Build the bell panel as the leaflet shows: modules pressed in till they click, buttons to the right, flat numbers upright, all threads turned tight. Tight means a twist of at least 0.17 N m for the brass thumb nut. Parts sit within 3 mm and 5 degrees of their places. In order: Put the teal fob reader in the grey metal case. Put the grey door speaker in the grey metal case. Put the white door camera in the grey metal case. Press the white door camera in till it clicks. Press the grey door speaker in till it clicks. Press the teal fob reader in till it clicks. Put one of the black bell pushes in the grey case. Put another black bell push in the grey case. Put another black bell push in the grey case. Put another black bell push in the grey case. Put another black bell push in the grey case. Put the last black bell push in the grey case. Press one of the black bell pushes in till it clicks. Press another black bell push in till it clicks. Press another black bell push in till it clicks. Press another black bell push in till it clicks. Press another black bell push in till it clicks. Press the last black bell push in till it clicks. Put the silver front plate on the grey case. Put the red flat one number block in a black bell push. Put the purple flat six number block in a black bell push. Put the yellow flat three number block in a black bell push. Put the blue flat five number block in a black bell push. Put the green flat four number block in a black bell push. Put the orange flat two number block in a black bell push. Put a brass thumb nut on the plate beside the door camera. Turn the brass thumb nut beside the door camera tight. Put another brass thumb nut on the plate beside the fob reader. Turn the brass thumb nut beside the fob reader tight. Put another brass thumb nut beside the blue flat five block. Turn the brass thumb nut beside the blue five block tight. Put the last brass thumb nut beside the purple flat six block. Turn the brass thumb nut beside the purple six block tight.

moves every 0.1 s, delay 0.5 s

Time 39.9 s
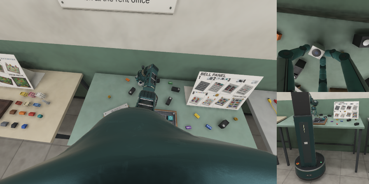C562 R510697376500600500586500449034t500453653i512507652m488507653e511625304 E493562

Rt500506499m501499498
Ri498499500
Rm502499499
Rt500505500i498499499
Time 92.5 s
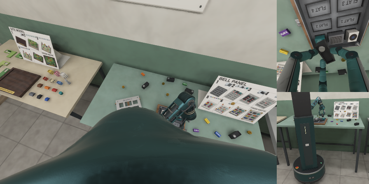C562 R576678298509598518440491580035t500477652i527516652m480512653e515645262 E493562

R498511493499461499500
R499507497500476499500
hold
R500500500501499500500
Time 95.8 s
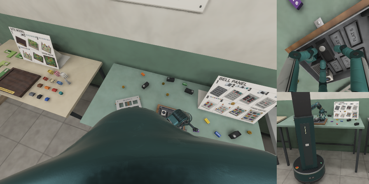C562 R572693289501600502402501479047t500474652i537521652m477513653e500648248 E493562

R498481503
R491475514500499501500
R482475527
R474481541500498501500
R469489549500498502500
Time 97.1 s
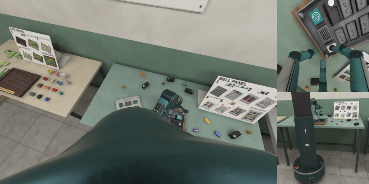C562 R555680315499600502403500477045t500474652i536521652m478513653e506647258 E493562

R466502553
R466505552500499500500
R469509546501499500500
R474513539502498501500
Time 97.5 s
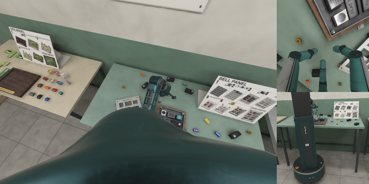C562 R541681338500600500403500477045t500474652i536521652m478513653e506644274 E493562

R484517524
R493518511501500500500
R499512502
R500504500
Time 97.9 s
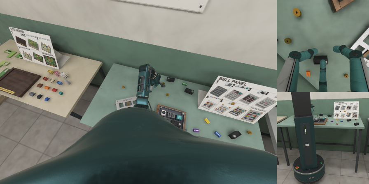C562 R526682360500600499403500477045t500474652i536521652m478513653e503635292 E493562

hold
hold
hold
Rt500502500i488493501m488507500
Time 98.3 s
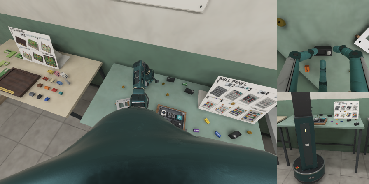C562 R519688371500600500403500476045t500474652i536521652m478513653e500629301 E493562

hold
Ri487493500m488507500
hold
hold
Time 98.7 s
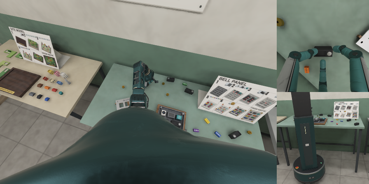C562 R519689372500600500403500476045t500474652i536521652m478513653e500629301 E493562

hold
hold
hold
hold
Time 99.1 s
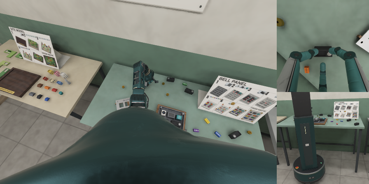C562 R519689372500600500403500476044t500476652i523513653m466520653e500629301 E493562

R501506499
R502512498
R501515498
R500514499
R499512501
R498509502
hold
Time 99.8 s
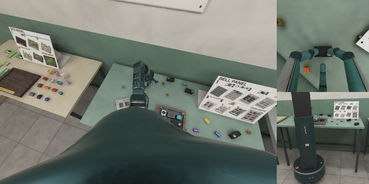C562 R519690372500600500403500476043t500476652i521512653m464521653e500629301 E493562

hold
hold
hold
hold
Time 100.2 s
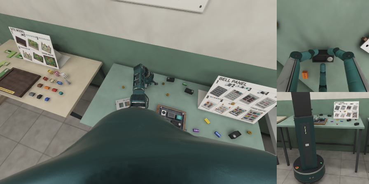C562 R519696371500600500403500476043t500476652i521512653m464521653e500629301 E493562

Rm509495500
hold
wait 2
Rm503498499
Rm505497498
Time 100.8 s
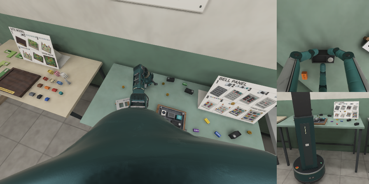C562 R519697372500600500403500476043t500476652i521512653m464521653e500628302 E493562

Ri499499499m506496498
Rt500501500m507496498
Ri498499498m507496498
Rt500502500
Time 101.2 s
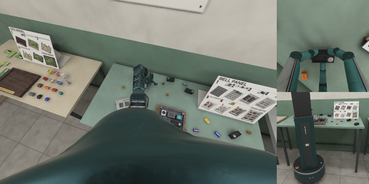C562 R519697372500600500403500476037t500476652i521512653m471517653e500628302 E493562

Rm507496498
Rt500502499i498499499
R500498500i497498500
R500490500499500500500
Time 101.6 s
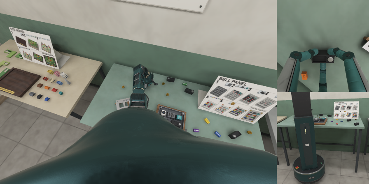C562 R519697371500600500403500476036t500476653i521512653m473516652e500628302 E493562

R500478500
R497463499500503500500
R493456493502508500500
R480466483506519502500
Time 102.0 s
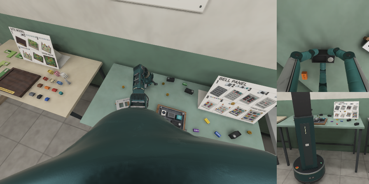C562 R519697372500600500403500476036t500477653i521512652m473516652e500628302 E493562

R467484473510530505500
R461500471515535507500
R461506476519535507500
R462507481523533509500
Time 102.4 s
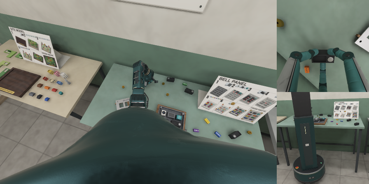C562 R518686371500600500402500479036t500477652i520512653m473516652e499629301 E493562

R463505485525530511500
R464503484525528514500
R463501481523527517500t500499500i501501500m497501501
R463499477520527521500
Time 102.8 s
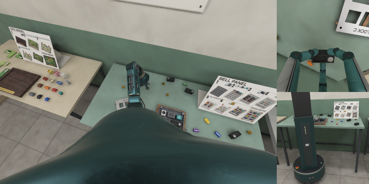C562 R505680362497598519402493519035t500477652i520512653m473516652e495635292 E493562

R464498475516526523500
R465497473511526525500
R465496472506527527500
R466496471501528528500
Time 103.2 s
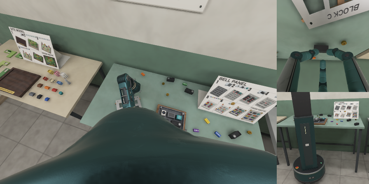C562 R489682356497585553421465551029t500478652i518510652m479512651e492643275 E493562

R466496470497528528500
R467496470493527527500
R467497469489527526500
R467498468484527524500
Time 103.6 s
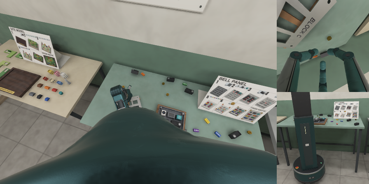C562 R474680346496570571461434564035t500476652i520512652m473515653e494647259 E493562

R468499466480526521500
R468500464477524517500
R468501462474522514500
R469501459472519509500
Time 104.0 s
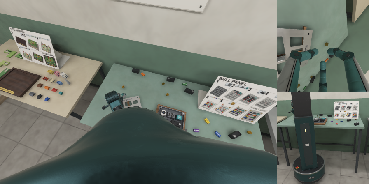C562 R460678333498573569515432572035t500476652i520512652m473515653e495648253 E493562

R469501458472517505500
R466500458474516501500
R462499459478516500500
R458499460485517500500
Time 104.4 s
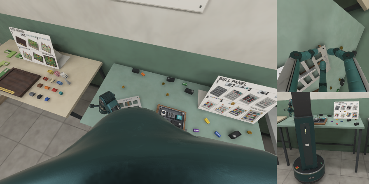C562 R447679317497589546557464573035t500476652i520512652m473515653e494648254 E493562

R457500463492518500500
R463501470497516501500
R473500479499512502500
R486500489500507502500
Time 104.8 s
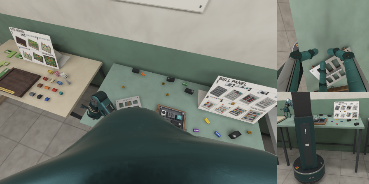C562 R434679298499599511576493564035t500476652i520512652m473515653e489647258 E493562

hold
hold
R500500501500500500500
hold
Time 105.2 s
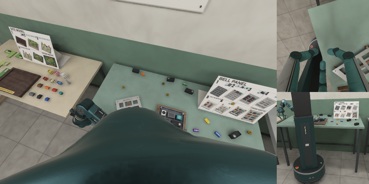C562 R418679284501600500589499546035t500476652i520512652m473515653e484646258 E493562

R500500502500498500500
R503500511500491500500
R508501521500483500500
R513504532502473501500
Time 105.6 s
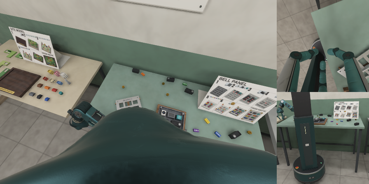C562 R416679282500600500591500542035t500476652i520512652m473515653e483646256 E493562

R515506539506465504500
R513510540512464506500
R509513538519466508500
R504511535525468507500
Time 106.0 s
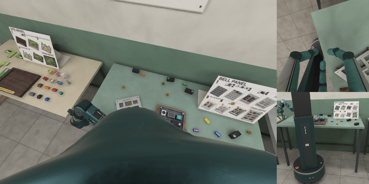C562 R417679285500600500587500549035t500476652i520512652m473515653e483646258 E493562

R501505535528467506500
R498500535529466503500
R497497534529465500500
R498497531527464496500
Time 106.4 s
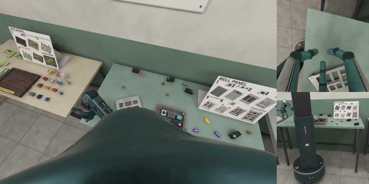C562 R422683300491599511556496583035t500476652i520512652m473515653e481645264 E493562

R500497528526463492500
R502497524523462488500
R503498520521461485500
R505499518517461482500
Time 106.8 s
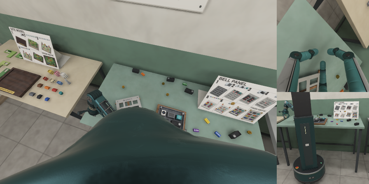C562 R422684316472588539513463592035t500476652i520512652m473515653e483645264 E493562

R508500516514461480500
R511501514510462477500
R514502511507462474500
R518503508502463472500
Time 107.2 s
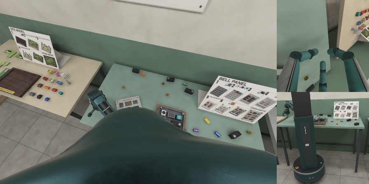C562 R422683328458576549462436567035t500476652i520512652m473515653e483645264 E493562

R521503507498464471500
R522501508494465471500
R521499512491464471500
R516496524491463475500
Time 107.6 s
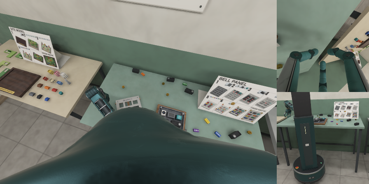C562 R426683334456581538419446521035t500476652i520512652m473515653e480644267 E493562

R511495536492461481500
R509498544495459488500
R510501545497459493500
R511502539499465498500
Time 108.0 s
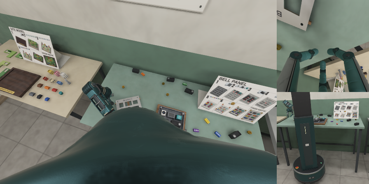C562 R435684337478596516405483475035t500476652i520512652m473515653e474640274 E493562

R509501529501474500500
R505501515501486501500
R501501505
hold
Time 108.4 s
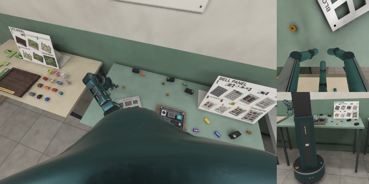C562 R441684351499600500431499427035t500476652i520512652m473515653e469633285 E493562

hold
B501500499
B505500491
B512500476
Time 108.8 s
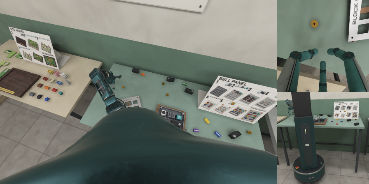C562 R444684362501600499457500410035t500476652i520512652m473515653e471631290 E493562

R501500501 B521499456
R501501503500500500500 B529498438
R502502504 B535497426
B538497420
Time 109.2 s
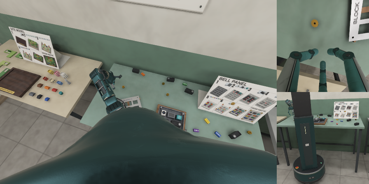C562 R444684362500600500457500410035t500476652i520512652m473515653e471631290 E493562

B538496419
B536496422
B531497433
B525497449
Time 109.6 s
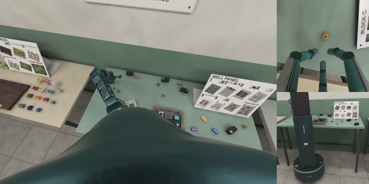C562 R444684362500600501457501410035t500476652i520512652m473515653e470631288 E493562

B517498465
R499499498 B508498483
hold
R498498497
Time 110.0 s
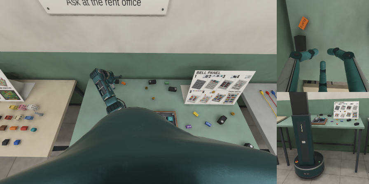C562 R444684362500600500457500410035t500476652i520512652m473515653e470631287 E493562

hold
hold
hold
hold
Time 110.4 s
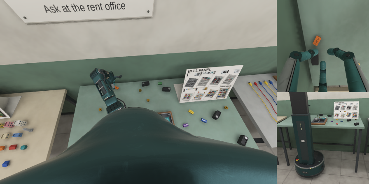C562 R444684361500600500457500410035t500476652i520512652m473515653e471631289 E493562

hold
hold
R497500506501500500500 B500500500
R493501514503501500500
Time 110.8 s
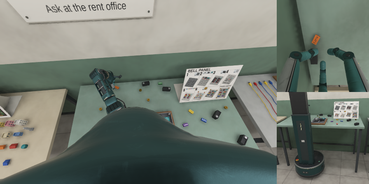C562 R444684362500600500457500410035t500476652i520512652m473515653e471631290 E493562

R489506520507505501500
R488511521510508501500
R491512518505502501500
R495510513497494500500
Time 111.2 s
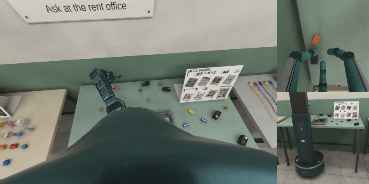C562 R444684362500600500457500410035t500476652i520512652m473515653e471631290 E493562

R499506507495493499500
hold
hold
hold
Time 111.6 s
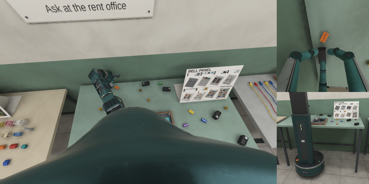C562 R440687370500600510451508413035t500476652i520512652m473515653e468627293 E493562

hold
hold
hold
Rt500508500i491495500m490506500
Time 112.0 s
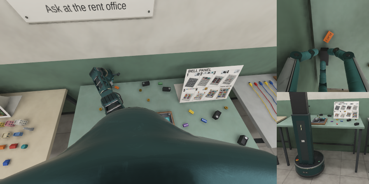C562 R439689373500600505457504410035t500476652i520512652m473515653e466623298 E493562

Rt500513500i491495501m481511502
Ri491495500m480512502
Ri494497499m480512500
Rm482510499
Ri498499500m486508499
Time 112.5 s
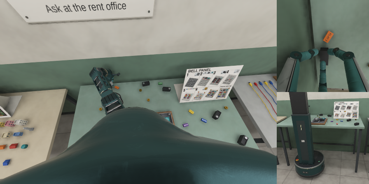C562 R439689373500600505457505410035t500476652i520512652m473515653e466623298 E493562

Rm490506499
Rm492505499
Rm492504499
Rm493504499
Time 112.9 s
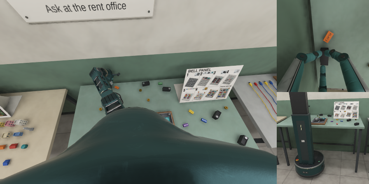C562 R439689373500600505457505410036t500489652i511506653m452528655e466623298 E493562

Rm495503499
hold
hold
hold
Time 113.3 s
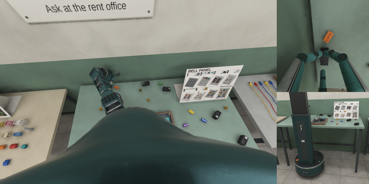C562 R439689373500600505457505410047t500489652i509505653m436537653e466623298 E493562

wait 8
R502507499
R503514499
R502518500
R500516501
R499512501
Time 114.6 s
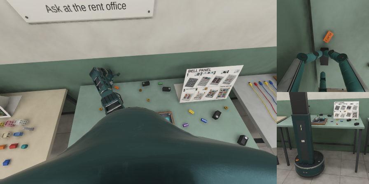C562 R439689373500600505457505410052t500489652i509505653m429541652e466623298 E493562

R498508500
hold
hold
hold
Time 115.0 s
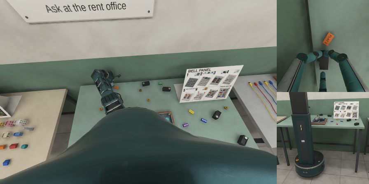C562 R440695372500600505457504410052t500489652i509505653m429541652e466622299 E493562

R500500500
hold
hold
Rm505497500
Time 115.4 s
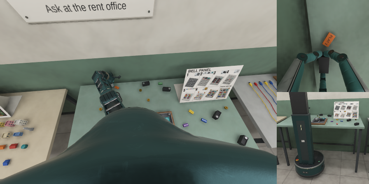C562 R439698372500600505457504410052t500489652i509505653m429541652e465620300 E493562

hold
Rm506497500
Rm507496500
Rt500501500i500500499m508495500
Rt500502501i499500499m510494501
Rm512493502
Ri498499499m514492503
Rt500503499i497498499m516491504
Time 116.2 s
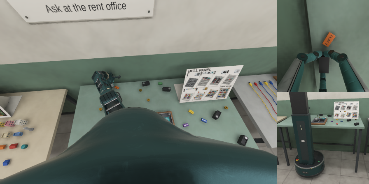C562 R439698372500600505457504410049t500489652i509505653m433539652e465620300 E493562

hold
hold
R500496500
R501490500
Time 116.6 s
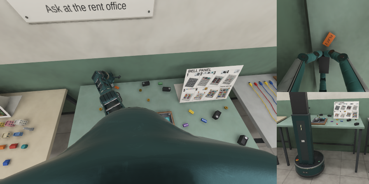C562 R439698372500600505457505410048t500490653i510506653m435538651e465620300 E493562

R502483499501500500500
R505479496503501500500
R513480490509504498500
R523485484514507497500
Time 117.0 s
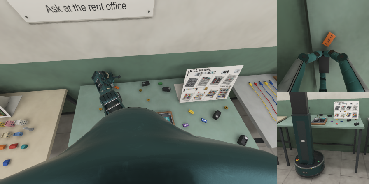C562 R439698372500600505457505410047t500490654i510506653m435537652e465620301 E493562

R530493479517509496500
R532498477519510495500
R532502477520510495500
R532502477520511495500
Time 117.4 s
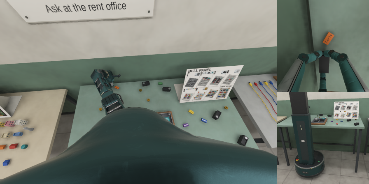C562 R440692372500600507457506410047t500490654i510506653m435537652e467625297 E493562

R532502478520511495500
R532502478520510494500
R533503478520510494500
R532502478520510495500
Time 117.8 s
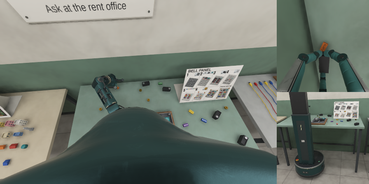C562 R451687365507595529448528420047t500490654i510506653m435537652e475638280 E493562

R532502478520510495500
R532503479520510495500
R531507479519510495500
R528511481518509496500t500500498i499499499m502499500
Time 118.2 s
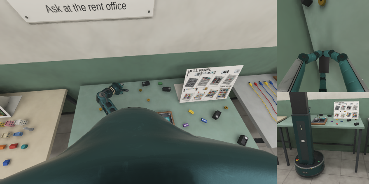C562 R465688356520583553440553440047t500490654i510506653m435537652e484645264 E493562

R520513487513507497500i498499498m503498500
R512513493507504498500t500500497i497498498m504498500
R505508497503502499500i496498498m507496501
R502504499i495497498m510494502
